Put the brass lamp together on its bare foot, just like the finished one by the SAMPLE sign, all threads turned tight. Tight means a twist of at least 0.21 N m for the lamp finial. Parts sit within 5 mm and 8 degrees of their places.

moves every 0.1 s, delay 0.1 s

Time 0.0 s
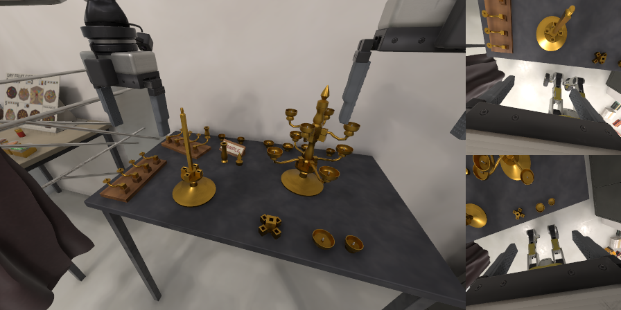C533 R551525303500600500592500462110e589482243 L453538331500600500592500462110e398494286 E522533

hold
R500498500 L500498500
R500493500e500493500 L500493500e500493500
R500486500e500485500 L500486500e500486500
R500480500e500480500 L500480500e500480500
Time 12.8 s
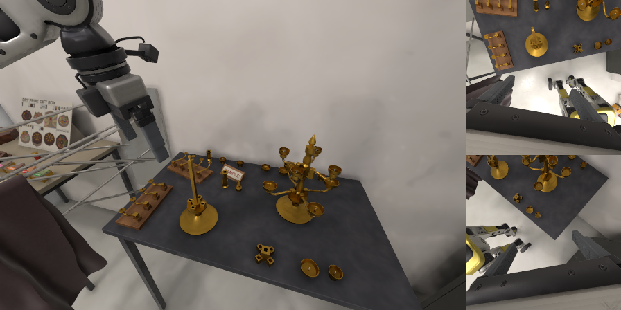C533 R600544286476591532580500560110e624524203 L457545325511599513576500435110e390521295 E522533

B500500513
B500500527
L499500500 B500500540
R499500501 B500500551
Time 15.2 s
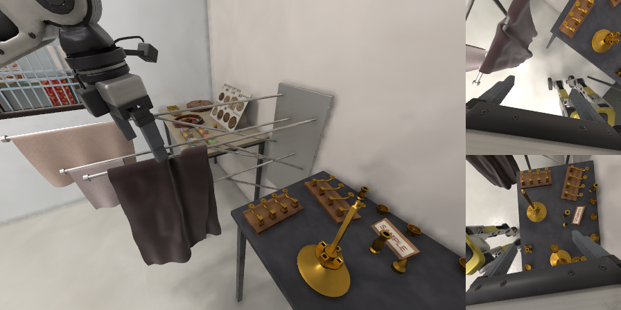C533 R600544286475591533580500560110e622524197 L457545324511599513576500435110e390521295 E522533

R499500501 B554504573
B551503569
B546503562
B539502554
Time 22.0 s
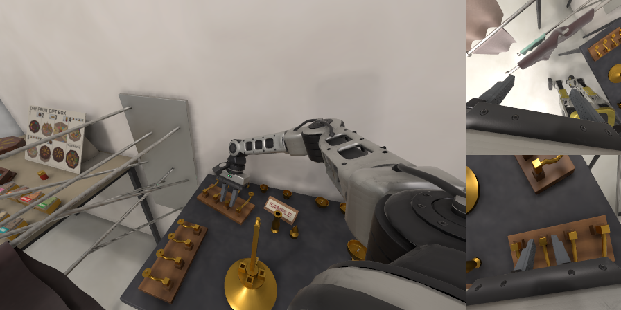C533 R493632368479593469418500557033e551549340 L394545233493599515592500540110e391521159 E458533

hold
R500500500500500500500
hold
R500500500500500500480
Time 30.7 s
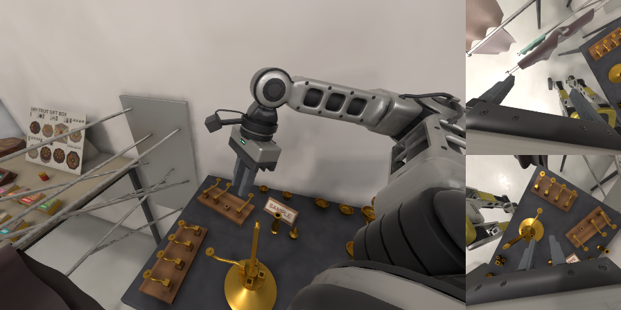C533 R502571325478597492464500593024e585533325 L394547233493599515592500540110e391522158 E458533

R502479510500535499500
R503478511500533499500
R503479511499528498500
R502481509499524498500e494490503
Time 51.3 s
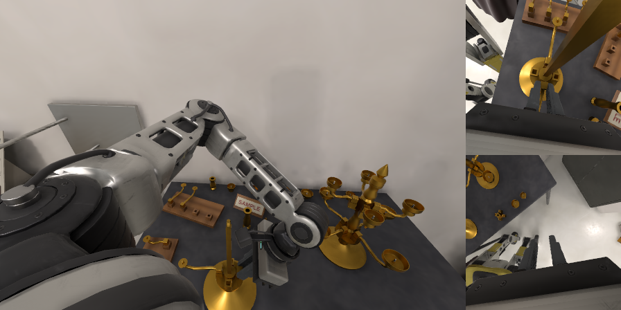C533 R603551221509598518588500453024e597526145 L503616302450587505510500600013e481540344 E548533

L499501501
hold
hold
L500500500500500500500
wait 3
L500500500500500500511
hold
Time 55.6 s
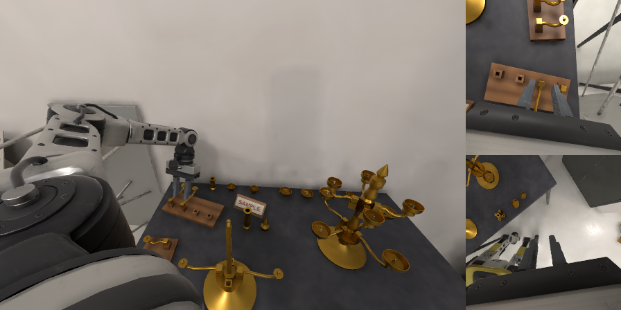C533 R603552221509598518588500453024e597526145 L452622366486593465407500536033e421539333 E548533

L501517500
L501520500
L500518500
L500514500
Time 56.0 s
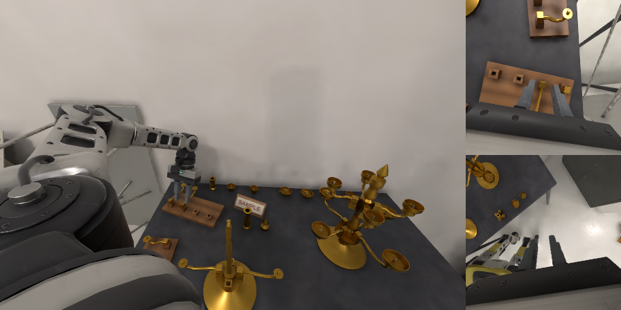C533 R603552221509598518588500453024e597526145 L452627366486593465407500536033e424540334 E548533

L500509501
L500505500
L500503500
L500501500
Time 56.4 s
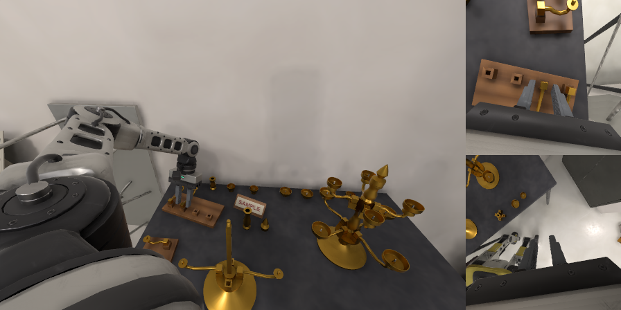C533 R603552221509598518588500453024e597526145 L452632366486593465407500536033e426541335 E548533

hold
L500500500500500500487
hold
hold
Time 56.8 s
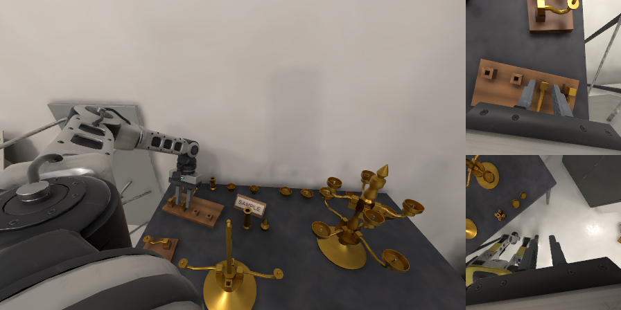C533 R603552221509598518588500453024e597526145 L452632366486593465407500536028e426541336 E548533

hold
L500500500500500500480
hold
hold
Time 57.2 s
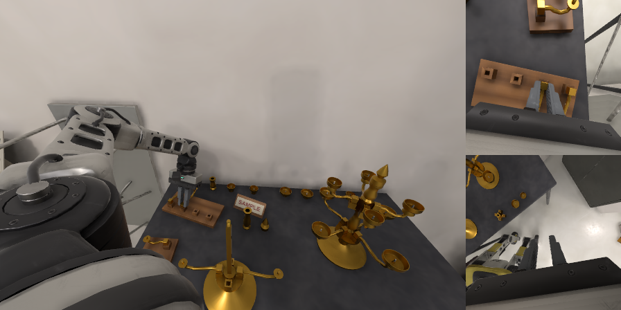C533 R603552221509598518588500453024e597526145 L452632366486593465407500536013e426541336 E548533

hold
L500499500
L500497500
L500493500
L500488500
L500486500
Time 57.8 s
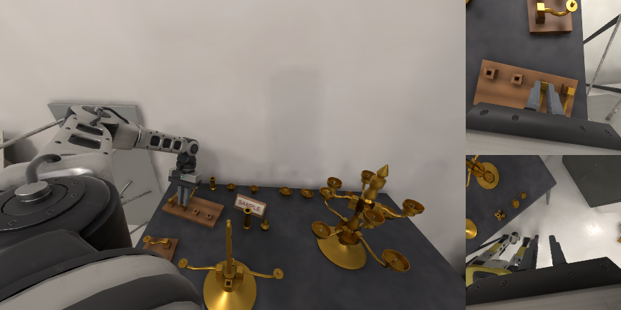C533 R603552221509598518588500453024e597526145 L452630366486593465407500536013e425541335 E548533

L500484500
L500484500
L500490500
hold
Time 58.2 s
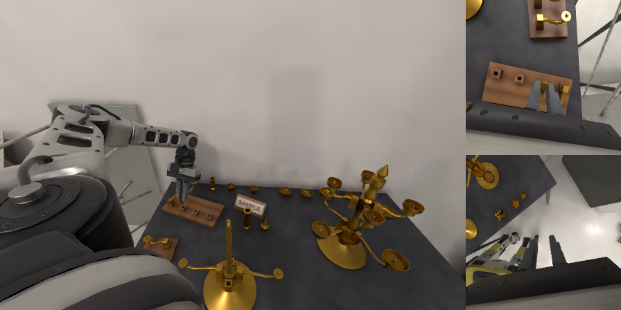C533 R603552221509598518588500453024e597526145 L452624366486593465407500536013e422540333 E548533

hold
hold
L509491488500499499500
L518483475500498499500
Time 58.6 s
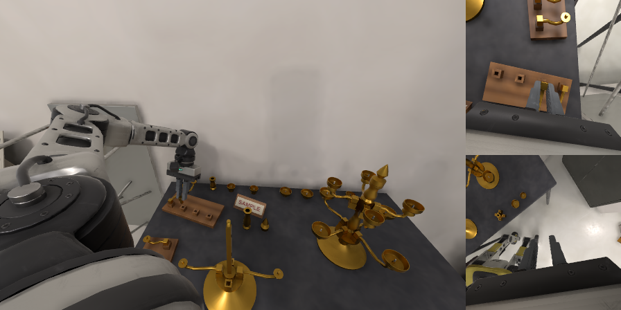C533 R603552221509598517588500453024e597526145 L453623365487593465407500536013e422540333 E548533

L525482466501496500500
L528484461500495500500
L530485460500494499500
L530485459500493499500
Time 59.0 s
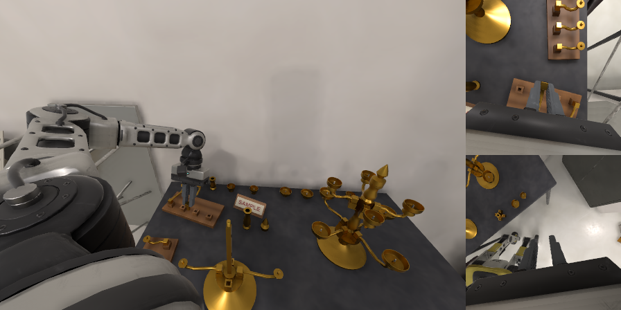C533 R603552221509598517588500453024e597526145 L464615350489593466405500530013e416539329 E548533

L530485459500493499500
L530486459500493500500
L531487459500493500500
L532488460501493499500
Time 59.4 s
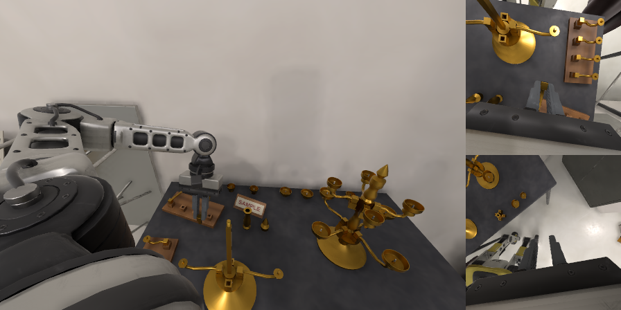C533 R603552221509598517588500453024e597526145 L477609332493594466402500520013e415538328 E548533

L531492461501494499500
L531496464500495499500
Re499500500 L528502470500496500500e524497517
L525507477500497500500e526496517
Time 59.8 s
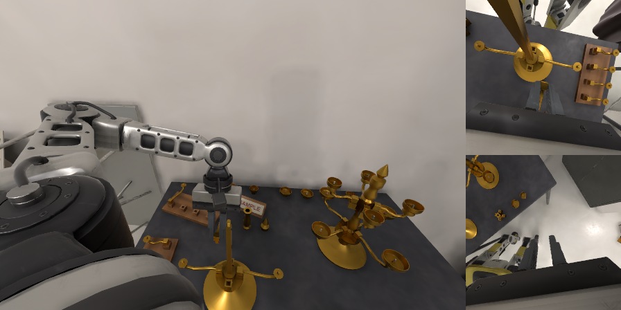C533 R603552221509598517588500453024e597526145 L490606316497594467401501512013e420538332 E548533

L519510485e522498513
L511512490e516500509
L506508496
hold
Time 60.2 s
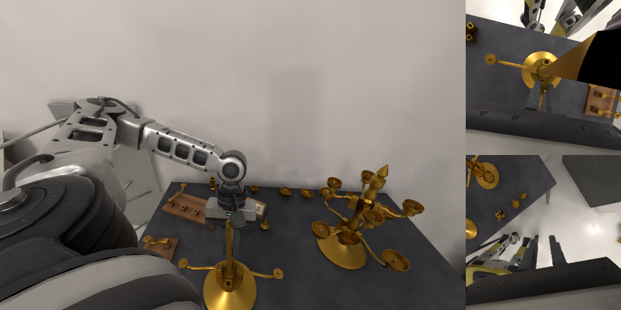C533 R603552221509598518588500453024e597526145 L497611310497594467401500510013e430537338 E548533

hold
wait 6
L500501500
L499503499499500500500
L499504498
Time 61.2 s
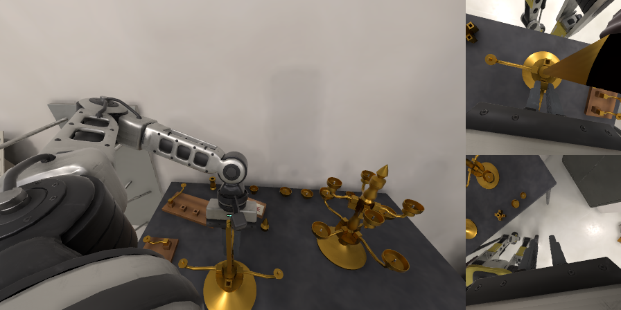C533 R603552221509598518588500453024e597526145 L497611310497594467401501510013e431538338 E548533

L500505499
L500505500500501500500
L500505500
L500505500
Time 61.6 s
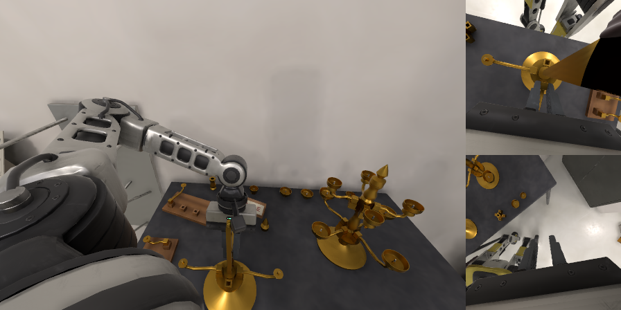C533 R603552221509598518588500453024e597526145 L497614309497594466401501511013e431538339 E548533

L500506500
L500506500
L500505500
L500504500
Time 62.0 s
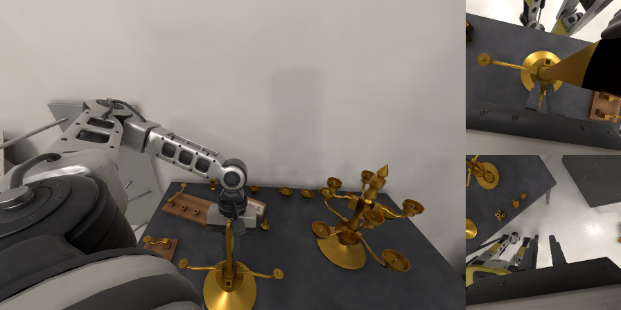C533 R603552221509598518588500453024e597526145 L497616309497594466401501511013e432539339 E548533

hold
hold
L500500500500500500511
hold
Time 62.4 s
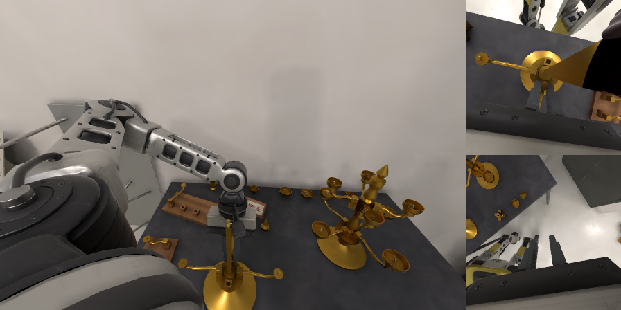C533 R603552221509598518588500453024e597526145 L497617309497594466401501511013e433539339 E548533

hold
hold
L501486508500498500500
L502472518500495500500
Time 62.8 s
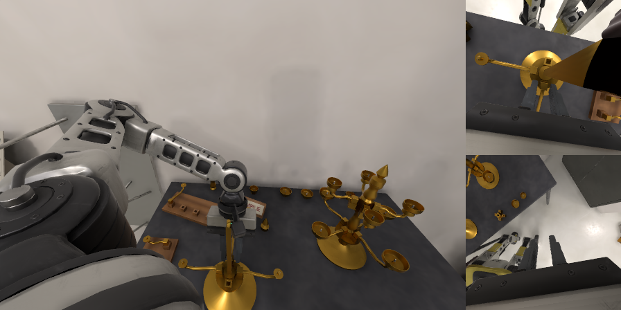C533 R603552221509598518588500453024e597526145 L497617309497594466401501511024e433539339 E548533

L504469528501484500500
L506471532502473501500
L506470527502468501500
L506468519502466501500
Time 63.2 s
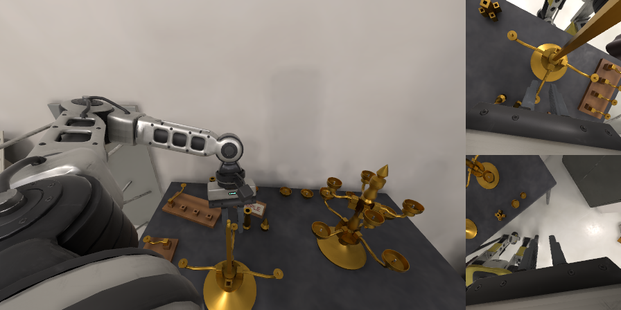C533 R603552221509598518588500453024e597526145 L499603321506595468402500481024e426537336 E548533

L506468512502466501500
L505469509502466501500
L504470508502466502500
L503470507502466502500
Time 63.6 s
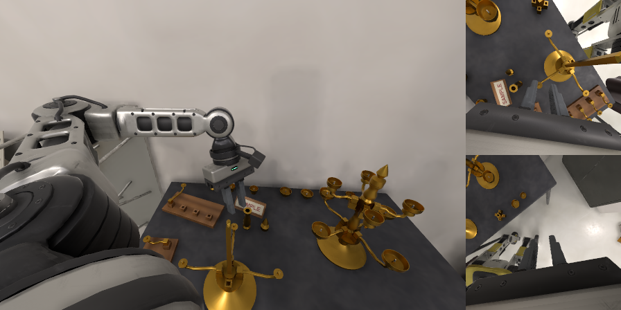C533 R603552221509598518588500453024e597526145 L502587327520596480429500430024e419536331 E548533

L504470506501466502500
L504470505501466502500
L503470505500466503500
L502469505500466503500
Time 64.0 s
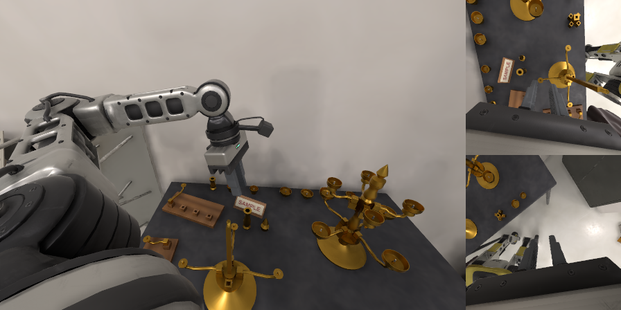C533 R603552221509598518588500453024e597526145 L503576329524597492466501406024e419536331 E548533

L502468505500467502500
L502468505500469502500
L503469505499473502500e514485507
L503471504499477502500
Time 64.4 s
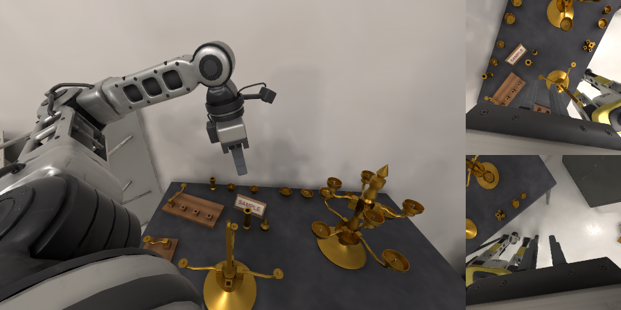C533 R603552221509598518588500453024e597526145 L504562332522598503514500401024e423532334 E548533

L501475503500483501500
L501482502500489501500
L501490502
hold
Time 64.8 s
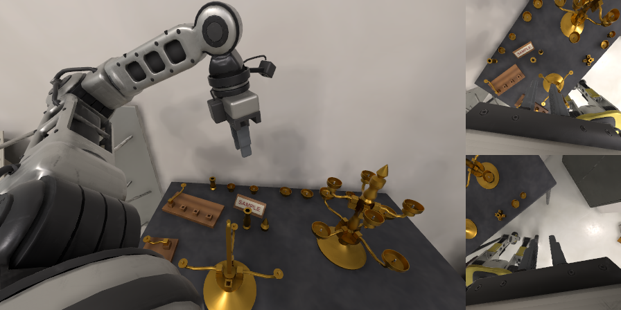C533 R603552221509598518588500453024e597526145 L505552333519598508536500407024e428527336 E548533

L500500500500500500500
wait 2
B500500503
B500500508
B500500515
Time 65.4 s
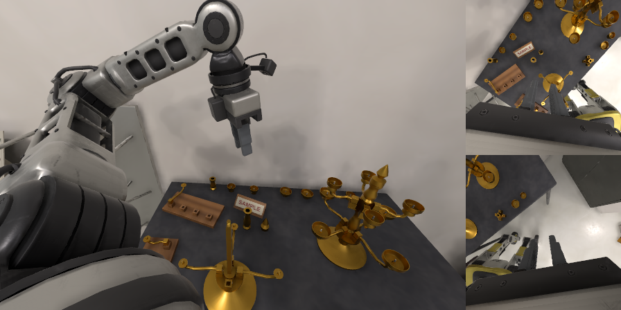C533 R603552221509598518588500453024e597526146 L505551333519598508536500407024e428526336 E548533

B500500521
L499500500 B500500526
R500500501 B500500531
B500500537
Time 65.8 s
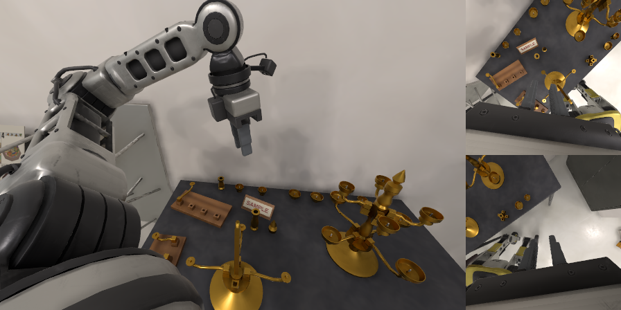C533 R603552221509598518588500453024e597526145 L504552333519598507536500407024e428526336 E548533

B500500543
B500500548
L499500501500499500500 B500500553
B500500557
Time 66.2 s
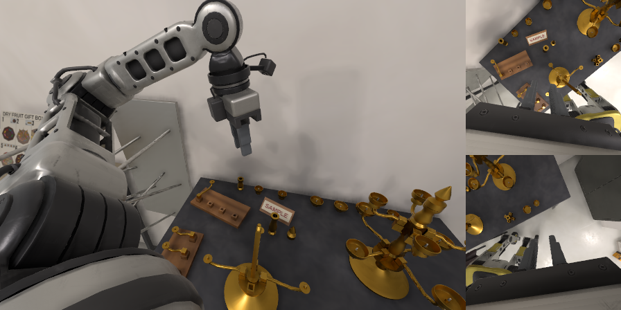C533 R603552221509598517588500453024e597526145 L504552333519598507536500407024e428526336 E548533

B500500561
B500500565
B500500569
R500500501 B500500573
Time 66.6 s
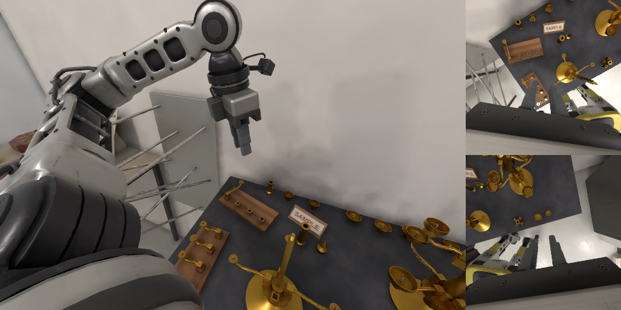C533 R603552221509598517588500453024e599526148 L504551333519598508537500407024e425526334 E548533

B500500576
B500500578
B500500580
B500500581
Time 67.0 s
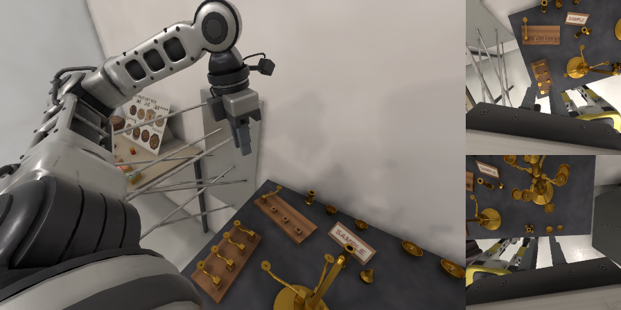C533 R603552222509598517588500453024e600526149 L504552333519598508537500407024e424526334 E548533

B500500583
B500500584
B500500584
B500500584
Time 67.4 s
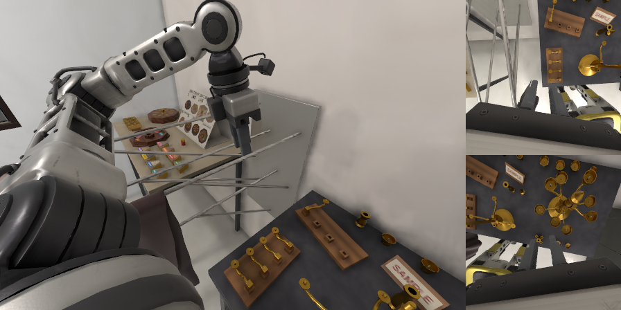C533 R603552222509598517588500453024e597526146 L504552333519598508537500407024e428526336 E548533

B500500584
B500500584
B500500582
B500500580
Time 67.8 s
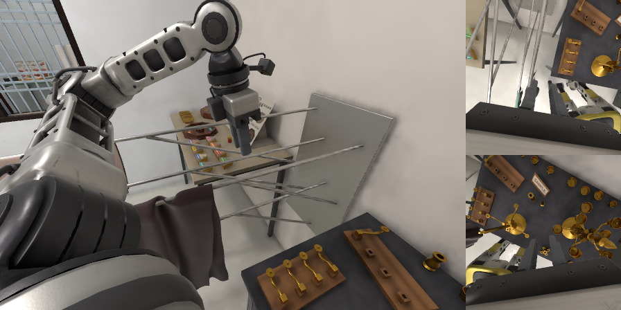C533 R603552222509598517588500453024e597526146 L504552333519598508537500407024e428526336 E548533

B500500578
B500500576
B500500573
B500500570
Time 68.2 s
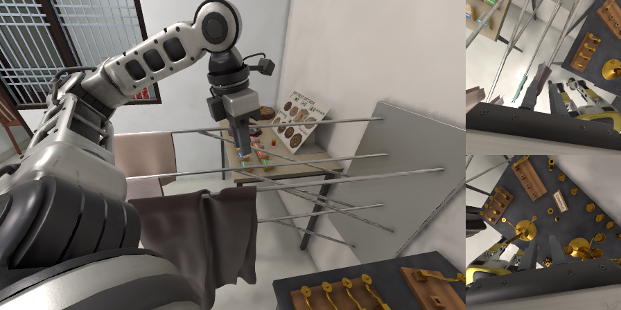C533 R603552222509598517588500453024e599526148 L504552333519598508537500407024e425526334 E548533

B500500566
B500500562
B500500558
R500500499 B500500553
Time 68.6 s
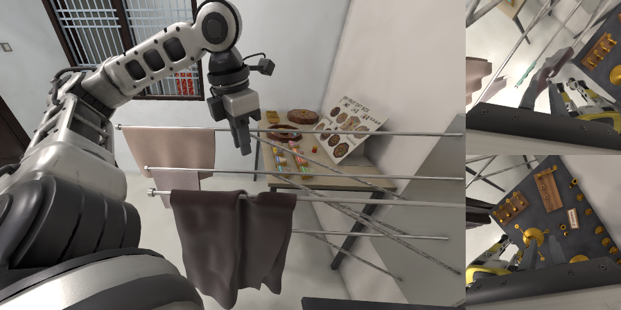C533 R603552222509598517588500453024e599526148 L504552333519598508537500407024e426526335 E548533

B500500548
B500500544
B500500539
B500500533
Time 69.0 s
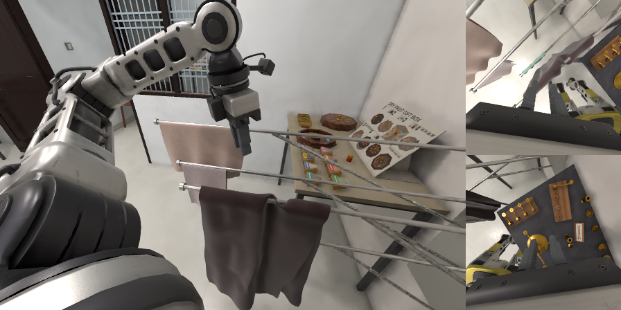C533 R603552221509598517588500453024e598526147 L504552333519598508537500407024e426526335 E548533

B500500527
L501500499 B500500521
R500500499 B500500515
L501500500 B500500510
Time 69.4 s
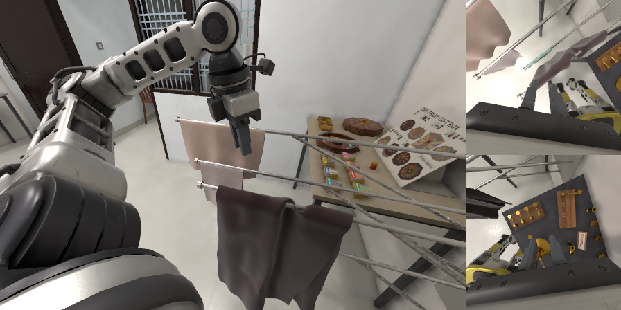C533 R603552221509598517588500453024e597526145 L504552333519598508537500407024e428526336 E548533

hold
hold
hold
E495500
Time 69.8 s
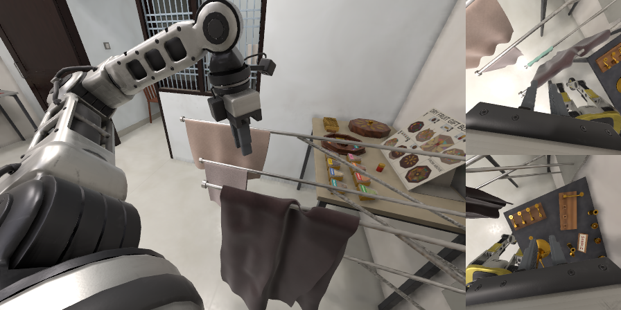C533 R603552221509598517588500453024e597526145 L504551333519598508537500407024e428526336 E548533

E478500
E452500
E422500
E393500
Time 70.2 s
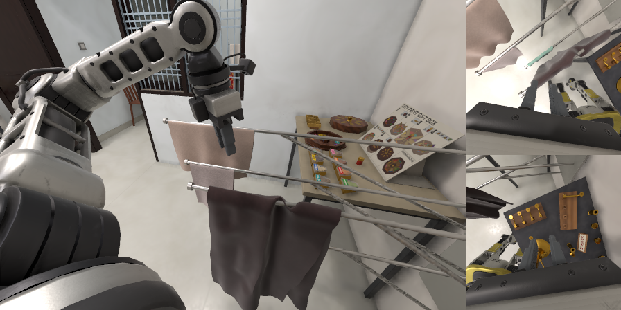C533 R603552234507598519593500464024e606526158 L492552333518598510548500412024e416526327 E542533

E369500
E351500
E340500
E336500
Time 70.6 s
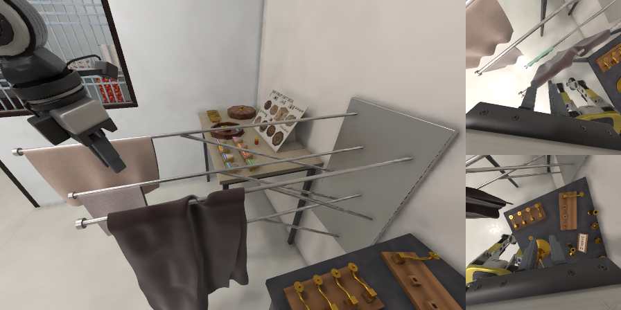C533 R578552297494598519596500529024e627526239 L429551307508598519592500460024e373526255 E504533

E340500
E351500
E369500
E393500
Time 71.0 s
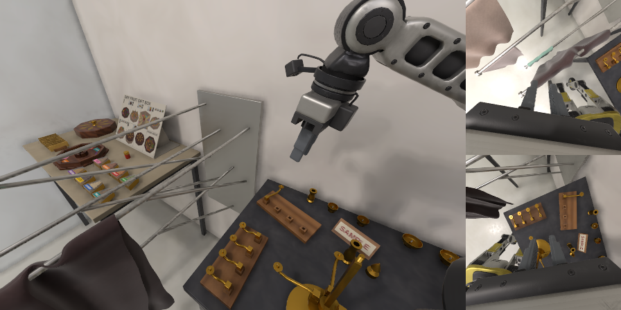C533 R518552331484598511557500582024e593526316 L395551247495598519597500526024e383526171 E465533

E422500
E453500
hold
hold
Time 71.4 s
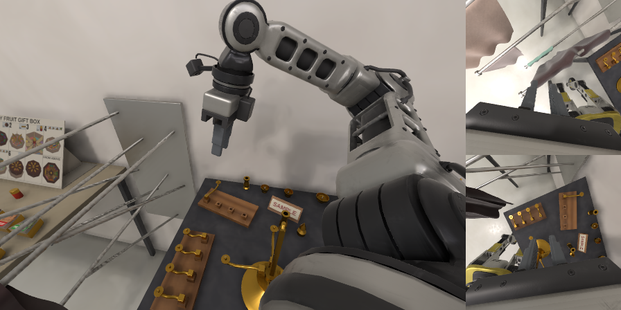C533 R490552333481598507534500594024e566526338 L394551219490598517587500550024e402526143 E450533

hold
hold
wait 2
R496514509500495501509
R491528518500489501500
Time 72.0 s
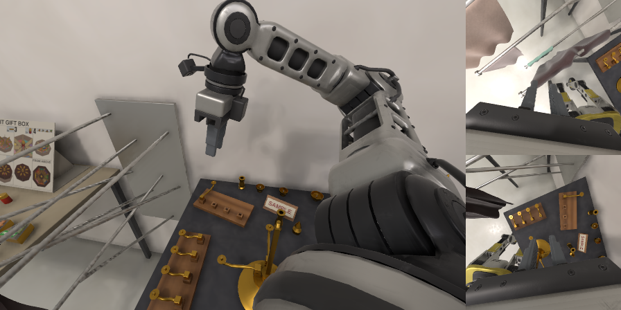C533 R488552333481598506532500595024e564526339 L394551217489598517586500552024e403526141 E449533

R489536524500483502500
R487539526501478503500
R487541526501475503500
R487541526500472504500
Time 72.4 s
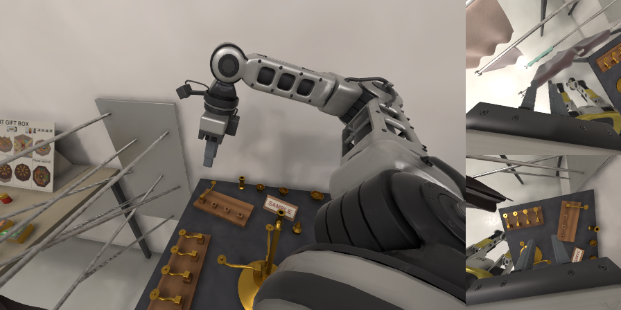C533 R484566342478597501509501600033e566531339 L394551217489598517586500552024e403526141 E449533

R487541526500470504500
R488541526500469504500
R488540526499469505500
R488540525498469504500e473502510
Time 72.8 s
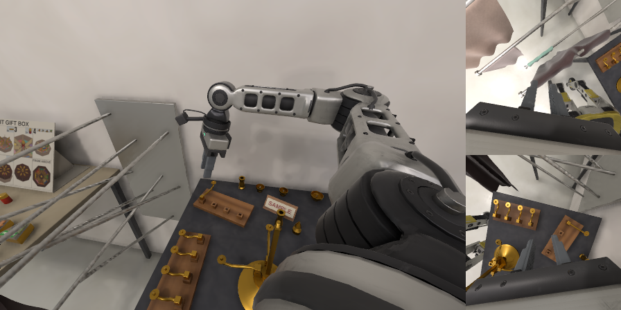C533 R478586355474596488460501591033e560534342 L394551217489598517586500552024e403526141 E449533

R487541525498470504500
R487540526498472504500
R489540525498475503500
R490537523499478502500
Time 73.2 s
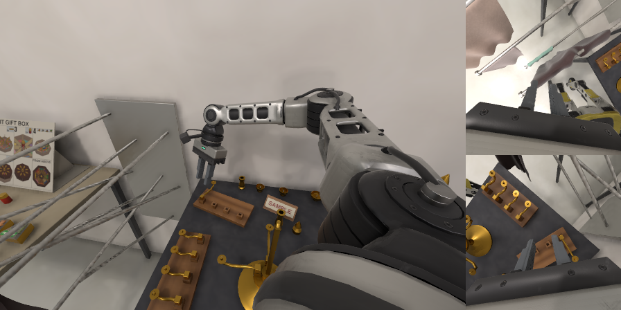C533 R473604366478594473425501566033e544538346 L394551217489598517586500552024e403526141 E449533

R491533519499483501500
R492528515499488501500
R495523511500493501500
R497518507500497500500
